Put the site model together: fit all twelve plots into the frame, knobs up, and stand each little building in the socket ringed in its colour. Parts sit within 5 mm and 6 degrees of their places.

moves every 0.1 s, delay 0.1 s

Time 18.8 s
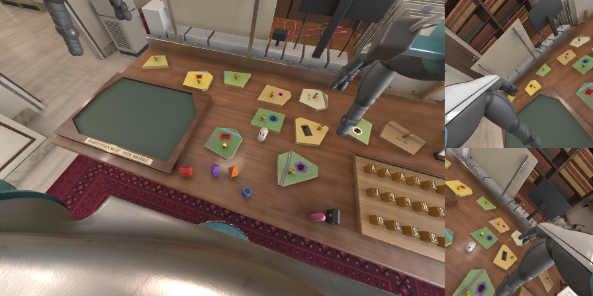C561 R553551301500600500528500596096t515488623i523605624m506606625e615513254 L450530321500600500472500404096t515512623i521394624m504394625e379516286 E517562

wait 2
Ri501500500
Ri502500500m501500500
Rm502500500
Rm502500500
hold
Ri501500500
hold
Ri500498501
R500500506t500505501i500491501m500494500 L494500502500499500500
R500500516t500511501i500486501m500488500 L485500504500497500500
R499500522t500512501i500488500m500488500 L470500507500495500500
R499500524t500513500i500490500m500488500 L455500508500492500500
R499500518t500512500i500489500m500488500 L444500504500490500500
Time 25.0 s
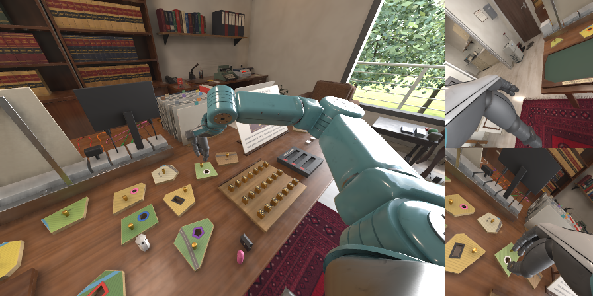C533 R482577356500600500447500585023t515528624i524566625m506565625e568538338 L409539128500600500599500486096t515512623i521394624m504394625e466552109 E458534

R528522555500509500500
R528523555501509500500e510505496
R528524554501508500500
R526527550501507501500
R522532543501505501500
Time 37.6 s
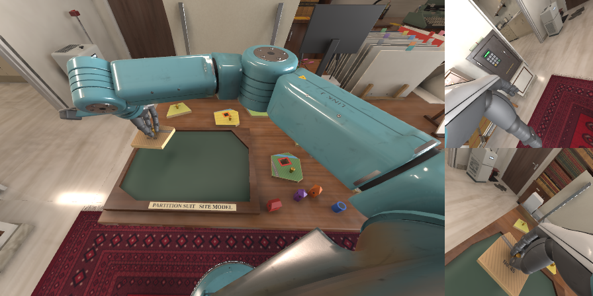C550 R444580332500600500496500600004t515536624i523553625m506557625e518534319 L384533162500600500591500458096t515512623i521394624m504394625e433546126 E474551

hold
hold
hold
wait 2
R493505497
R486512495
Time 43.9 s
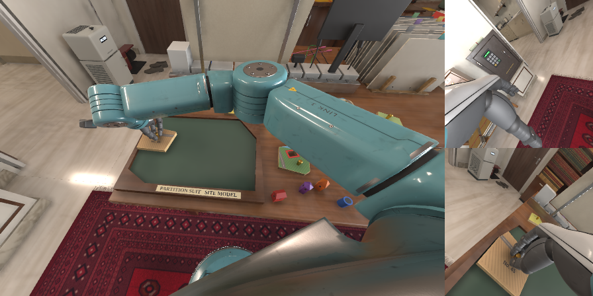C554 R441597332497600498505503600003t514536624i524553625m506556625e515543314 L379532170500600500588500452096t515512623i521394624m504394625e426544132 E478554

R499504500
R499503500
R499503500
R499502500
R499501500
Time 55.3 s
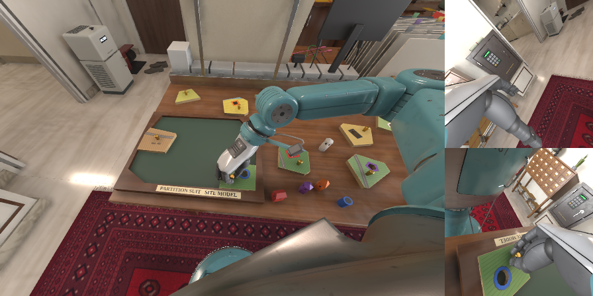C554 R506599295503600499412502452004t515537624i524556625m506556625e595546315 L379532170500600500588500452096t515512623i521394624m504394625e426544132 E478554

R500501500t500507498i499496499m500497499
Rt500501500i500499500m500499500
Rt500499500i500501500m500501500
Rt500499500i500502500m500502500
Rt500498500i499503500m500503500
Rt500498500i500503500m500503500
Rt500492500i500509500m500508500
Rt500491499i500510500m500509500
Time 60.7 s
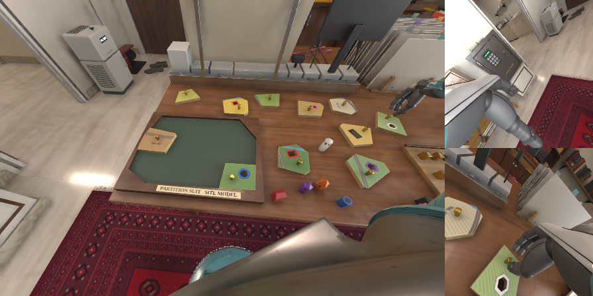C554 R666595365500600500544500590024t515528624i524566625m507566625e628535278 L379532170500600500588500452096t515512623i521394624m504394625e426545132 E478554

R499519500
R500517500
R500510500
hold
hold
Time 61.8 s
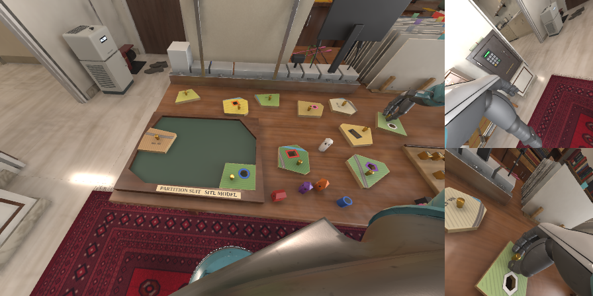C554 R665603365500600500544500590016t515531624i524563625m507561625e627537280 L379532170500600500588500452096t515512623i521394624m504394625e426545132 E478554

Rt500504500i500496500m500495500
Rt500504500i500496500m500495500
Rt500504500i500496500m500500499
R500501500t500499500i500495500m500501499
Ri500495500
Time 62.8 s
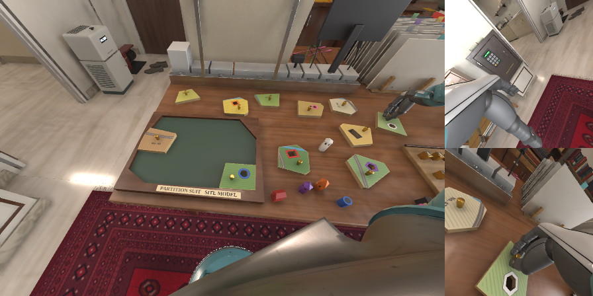C554 R665603365500600500544500590005t515536624i524554625m506557624e627537280 L379532170500600500588500452096t515512623i521394624m504394625e426545132 E478554

R500490500
R498479500
R488466499500497500500m500495498
R474460499499494500500t501509497e506494483
R457469498499492500500t501511497
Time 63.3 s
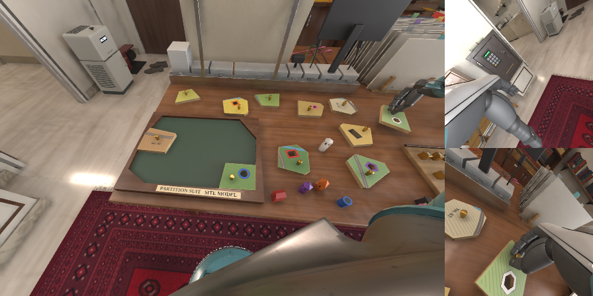C554 R662592365500600500542500591004t515536624i524553625m506557625e628535276 L379532170500600500588500452096t515512623i521394624m504394625e426545132 E478554

R442485497500490500500t501512496i499495498m499494497
R435495496500489500500
R434499496500488501500t500512496m500493497
R435501497499487501500
R435501497499485501500
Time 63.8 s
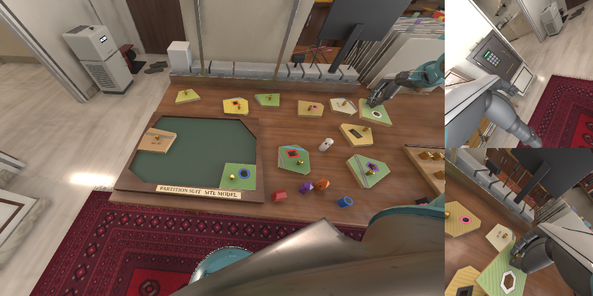C554 R631586363501600500523500597003t515537624i524553624m506557625e631531267 L379532170500600500588500452096t515512623i521394624m504394625e426544132 E478554

R435501497500485501500e499503505
R436500497500485501500e499506507
R436500497500484501500
R437500497499483501500
R437501496499483501500
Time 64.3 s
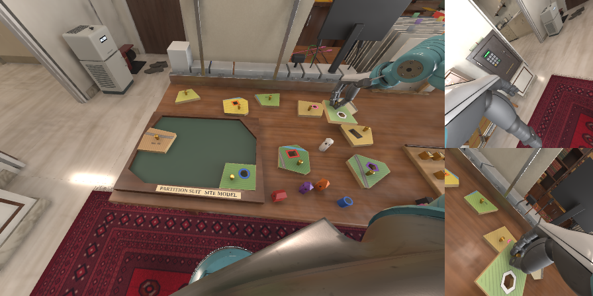C554 R596586361500600501495499600003t515537624i524553624m507557625e630532270 L379532170500600500588500452096t515512623i521394624m504394625e426544132 E478554

R437500497500483501500
R438500497500483500500
R438500497500483500500
R438501497500482501500i499496499
R438500497500482501500
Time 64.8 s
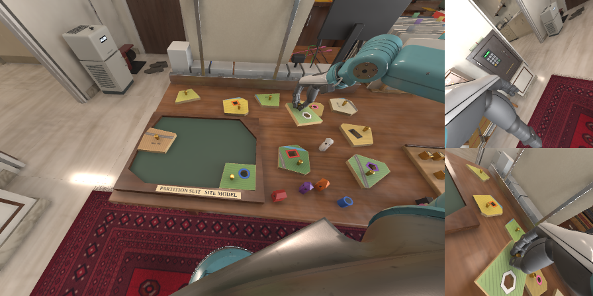C554 R563586359500600500464500593003t515537624i524553624m507557625e625536283 L379532170500600500588500452096t515512623i521394624m504394625e426544132 E478554

R439500497500483500500
R438499497500483500500e472509538
R438499497500482501500
R439499497500482500500
R438501496500483500500i499497499m499492496
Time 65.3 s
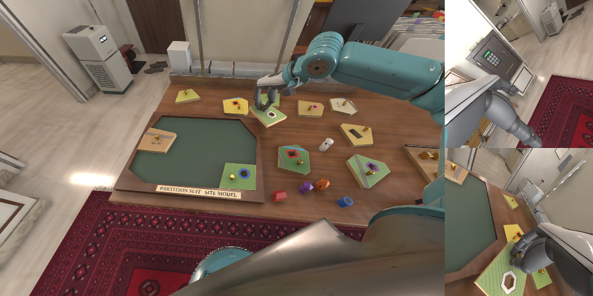C554 R530586357500600500436500577003t515537624i524553625m507557625e612541302 L379532170500600500588500452096t515512623i521394624m504394625e426544132 E478554

R437500497500484501500
R438500497500484501500e455504530
R438499497500484500500
R437499497500485500500
R436500496500485501500
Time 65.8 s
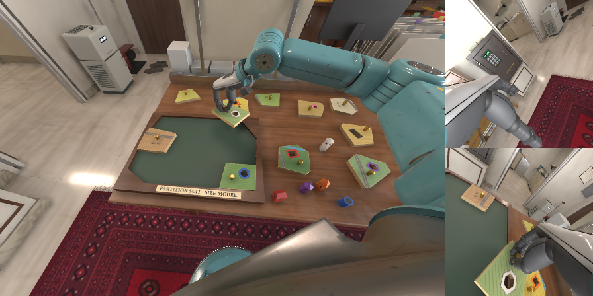C554 R496585354500600500416501554003t515537624i524553625m506557625e589545319 L379531170500600500588500452096t515512623i521394624m504394625e426544132 E478554

R437500496501486501500
R436500497501487501500e442499510
R435500497500487500500e438497506
R436500497500488500500e436498500
R439506497501490501500e437501495
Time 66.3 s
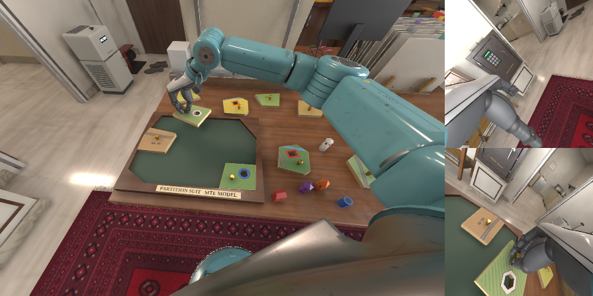C554 R462586352501600499405501531003t515537624i524553625m506557625e557545326 L379532170500600500588500452096t515512623i521394624m504394625e426544132 E478554

R445512498501492501500
R464518498501494501500
R482519500501496501500
R495513501
hold
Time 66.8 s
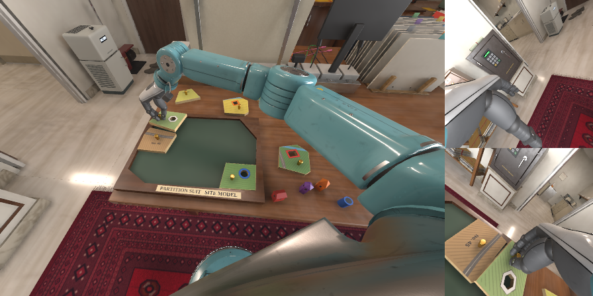C554 R441593351500600500402500519003t515537624i524553625m506557625e532548321 L379532170500600500588500452096t515512623i521394624m504394625e426544132 E478554

hold
hold
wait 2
R500500500500499499500t499512496i499498499
R501501500501498497500
R501501499502496496500
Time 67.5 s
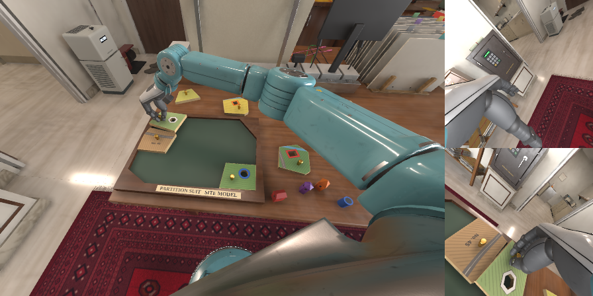C554 R441594351500600500402500518003t515537624i524553625m506557625e532549321 L379532170500600500588500452096t515512623i521394624m504394625e426544132 E478554

R501501499502496496500
R500502499501497497500
R500503500
R500504500
R500505500
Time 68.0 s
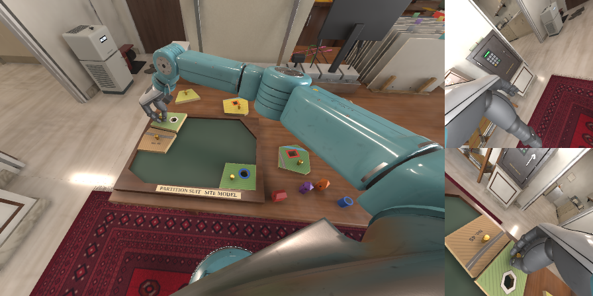C554 R442595350505600502401505513003t515537624i524553625m506557625e529548320 L379532170500600500588500452096t515512623i521394624m504394625e426544132 E478554

R500505500
R500505500
R499505500
R498504500
R497502501
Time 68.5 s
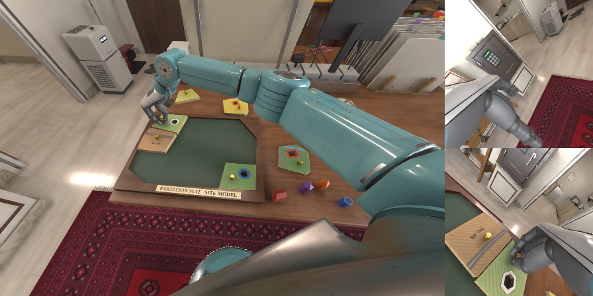C554 R442598351505600502401505513003t515537624i524553625m506557625e529549320 L379532170500600500588500452096t515512623i521394624m504394625e426544132 E478554

R496501501
R496501500
Rt499511496m499491495
R500500500
hold
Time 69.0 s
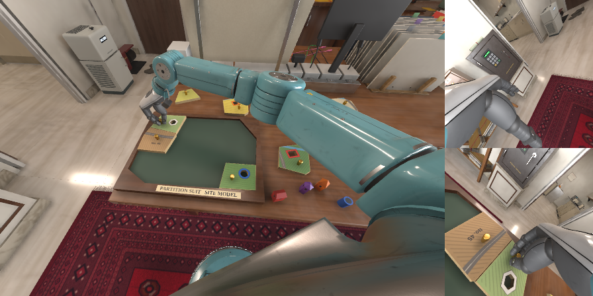C554 R440599351505600502401505513003t515537624i524553625m506556624e527550319 L379532170500600500588500452096t515512623i521394624m504394625e426544132 E478554

hold
Rt499506498i500499500m500496498
Rt501500500i501500500m501500500
Rt500499500i500501500m500501500
Rt500499500i500502500m500501500
Rt500498500i500503500m500502500
Rt500497500i500504500m500503500
Rt500493500i500511500m500508500
Ri500512500
Ri499511500m501504500
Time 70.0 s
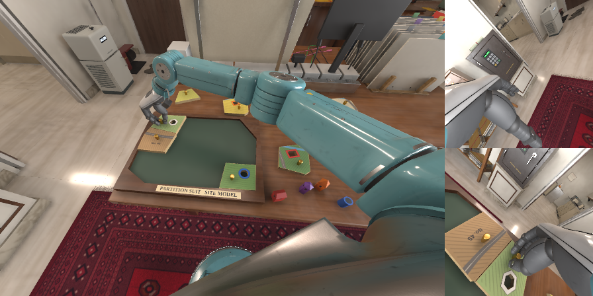C554 R440599351505600503401505513014t515532624i524559625m506562625e527550319 L379532170500600500588500452096t515512623i521394624m504394625e426544132 E478554

Rt500499500i499508501
hold
Ri500503501
R500496500i500501501
R500487500
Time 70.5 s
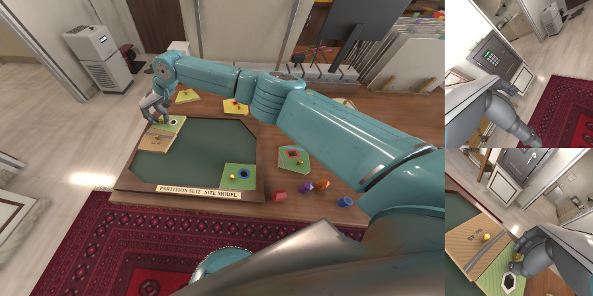C554 R440598351505600502401505513025t515528624i523570625m507566625e527550319 L379532170500600500588500452096t515512623i521394624m504394625e426544132 E478554

R507477503500502500500i501497500
R521472508500506500500i501496500
R537477513500510500500e539488514
R548488517499513501500i500498500e550493513
R553496519499516501500
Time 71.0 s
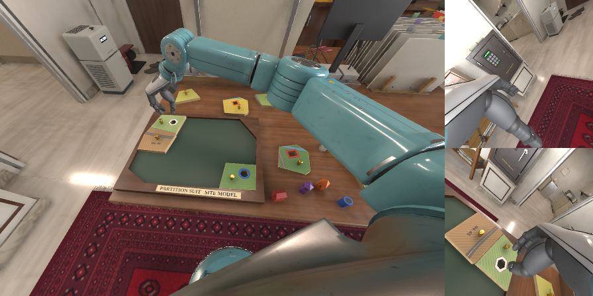C554 R451587355505600502403505524024t515528624i524567626m507566625e536545323 L379532170500600500588500452096t515512623i521394624m504394625e426544132 E478554

R553500518499517501500
R552501518500518501500
R552500518500519501500
R552500518499519501500e543498496
R552500518499519501500e541497494
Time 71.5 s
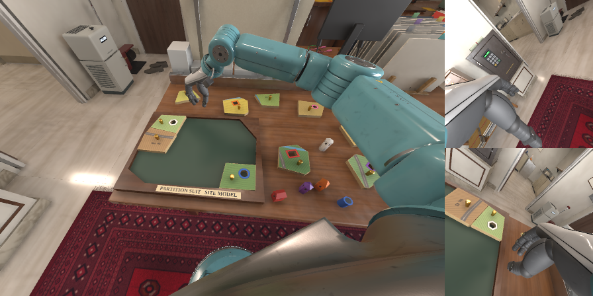C554 R479587365503600500416502554023t515528624i524566626m507566625e563545326 L379532170500600500588500452096t515512623i521394624m504394625e426544132 E478554

R553500519500518501500e539498491
R553501519500517501500e537499489
R552505518500516501500e533500488
R548511517500514500500e529503488
R537515513501510500500e521504490
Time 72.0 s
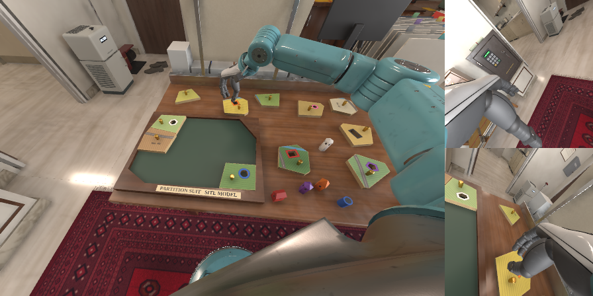C554 R507589375500600500437500578023t515528624i524566626m507566625e584545321 L379532170500600500588500452096t515512623i521394624m504394625e426544132 E478554

R521519507500506500500
R508515503500503500500
hold
R500501500
hold
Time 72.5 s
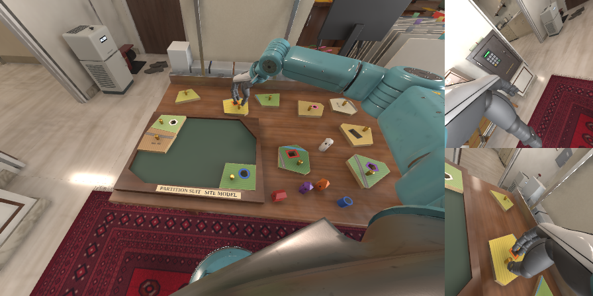C554 R515595378500600500444500583023t515528624i524566626m507566625e590547318 L379532170500600500588500452096t515512623i521394624m504394625e426544132 E478554

hold
R500507500
R500514499
R500518499
R500516499
R501510500
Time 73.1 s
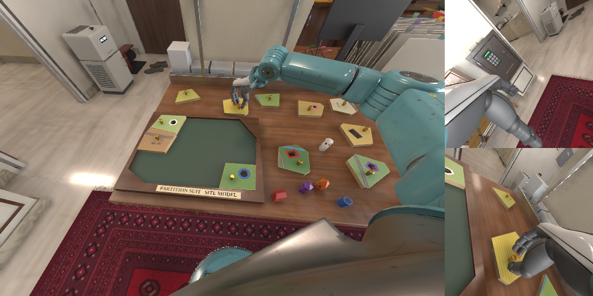C554 R515600378500600500444500583023t515528624i524566626m507566625e590549318 L379532170500600500588500452096t515512623i521394624m504394625e426544132 E478554

hold
hold
R500500500
Rt500502500i500496500m500498501
Rt500504500i500494500m500496501
Rt500504500i500494500m500495500
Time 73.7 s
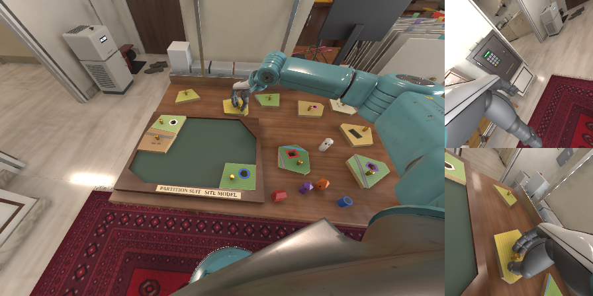C554 R516602378500600500444500583022t515528624i524565626m507566625e590550318 L379532170500600500588500452096t515512623i521394624m504394625e426544132 E478554

Rt500504500i500494500m500494500
Rt500504500i500494500m500494500
Rt500504500i500493499m500495500
Rt500504500i500493499m500494499
Rt500501500i499497500m500499500
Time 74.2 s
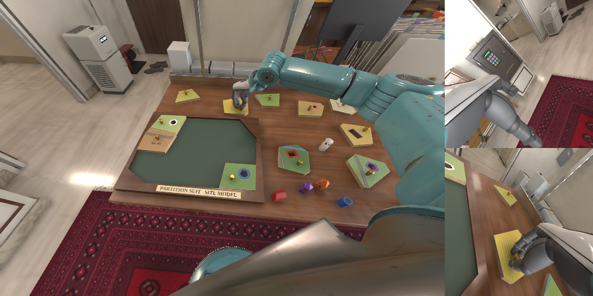C554 R515602378500600500444500583008t515534624i524556626m507557626e590550318 L379532170500600500588500452096t515512623i521394624m504394625e426544132 E478554

Rt500505498i499498499m500497498
Rt501510497i498496498m499495498
R500499500t502514495i498494497m499494497
R500491500
R500480499i499493498m500493497
R497468493500496500500
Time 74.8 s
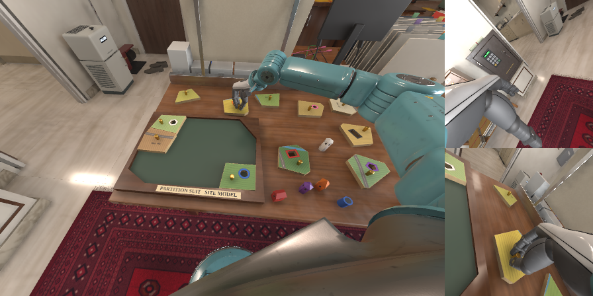C554 R516601378500600500444500583004t515536624i524554625m506556625e590549318 L379532170500600500588500452096t515512623i521394624m504394625e426544132 E478554

R494463483500490500500t501511497
R489470470500484500500
R486483459500479500500e511491495
R484493454500476500500
R484497453500474500500
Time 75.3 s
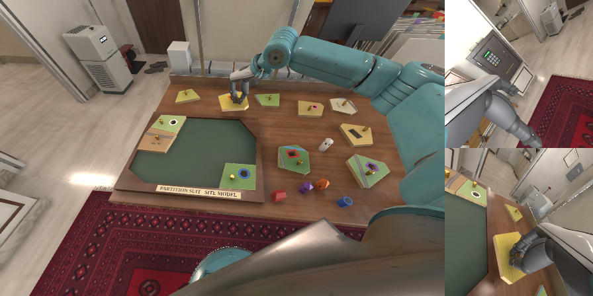C554 R511587366500600500427500569003t516536624i525553626m507556626e594544316 L379532170500600500588500452096t515512623i521394624m504394625e426544132 E478554

R484500454499473500500
R484501456499473500500
R484500457499473501500
R484500456499472501500
R485500456499472500500
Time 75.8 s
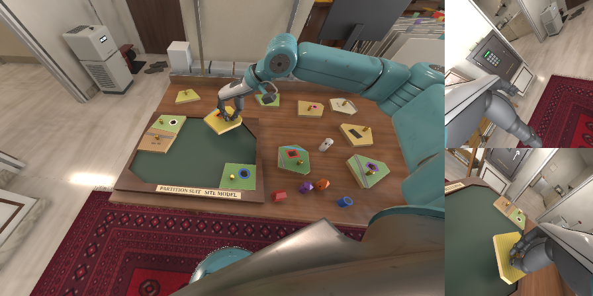C554 R503586342500600501404500527003t516536624i525553626m507556626e595545315 L379532170500600500588500452096t515512623i521394624m504394625e426544132 E478554

R484500456499473500500
R484501454500474500500e486501508
R484502454500475500500t500512496e483501509
R485507456499478500500e482506508
R486514461499482500500e482510506
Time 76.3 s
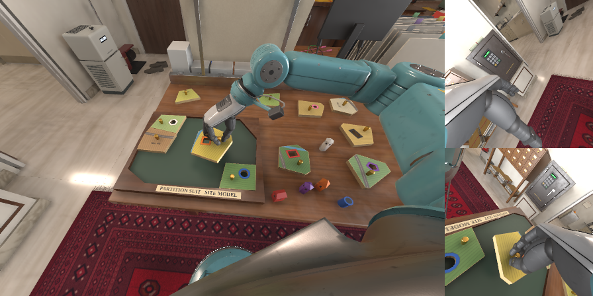C554 R495586317500600501403500478003t516536624i525553626m507556626e589546319 L379531170500600500588500452096t515512623i521394624m504394625e426544132 E478554

R491518474499487500500e488511503
R496517487500492501500e494509501
R499511496
hold
R500500500499500500500
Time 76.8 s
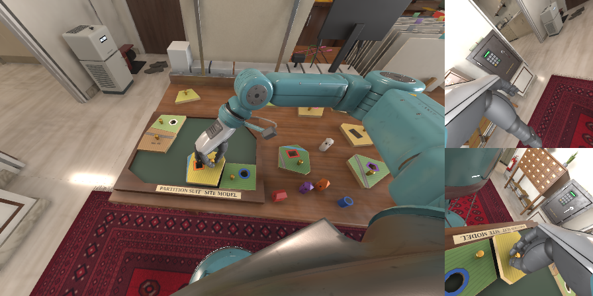C554 R492594305500600500409500458003t515536624i525553626m507556626e584550320 L379531170500600500588500452096t515512623i521394624m504394625e426544132 E478554

hold
hold
hold
R500500500499499501500
R501501501498497503500
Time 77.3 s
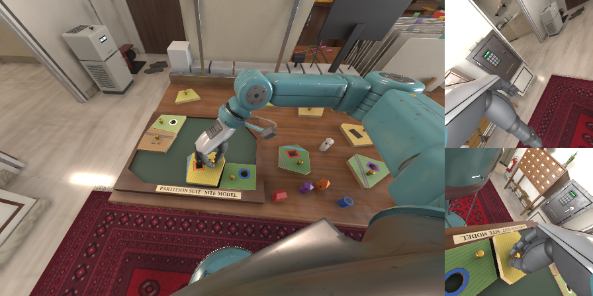C554 R492594305500600499409500457003t515536624i525553626m507556626e584550320 L379531170500600500588500452096t515512623i521394624m504394625e426544132 E478554

R502501501497496503500
R502501500497497503500
R501503500
R500504500
R500505500
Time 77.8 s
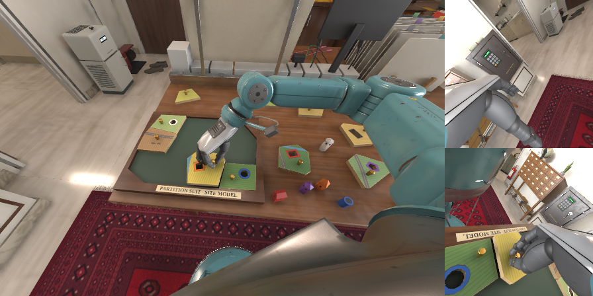C554 R492595305496600495412494453003t515536624i525553626m507556626e585552319 L379531170500600500588500452096t515512623i521394624m504394625e426544132 E478554

R500505500500499500500
R500505500
R500505500
R501504499
R501503499
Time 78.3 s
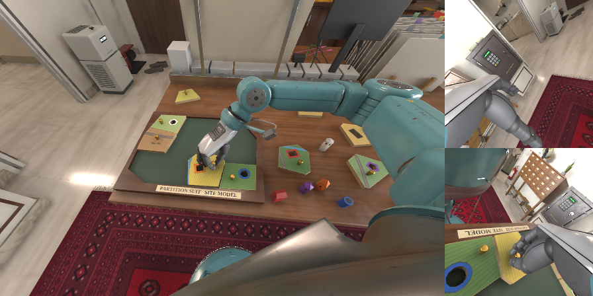C554 R492597305496600495412494453003t515536624i525553626m507556626e585554319 L379531170500600500588500452096t515512623i521394624m504394625e426544132 E478554

R501502498
hold
R500500499
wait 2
Rt500506498i499497499m499496498
Rt501500500i500501500m500499500
Rt500499500m500501500
Rt500499500i500502500m500502500
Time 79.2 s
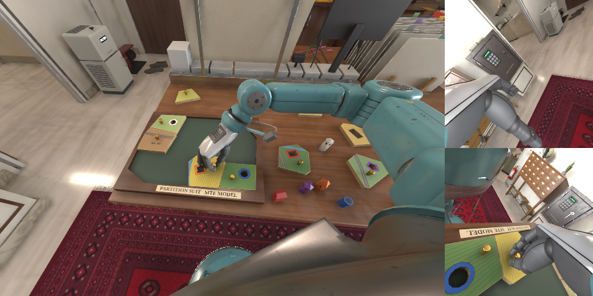C554 R492598305496600495412494453005t515535624i525554626m506556626e586554319 L379532170500600500588500452096t515512623i521394624m504394625e426544132 E478554

Rt500498500i500502500m500503500
Rt500497500i500503500m500503500
Rt500491500i500511500m500508500
Rt500490500i499510500
Rt500490500
Rt500493500m500501499
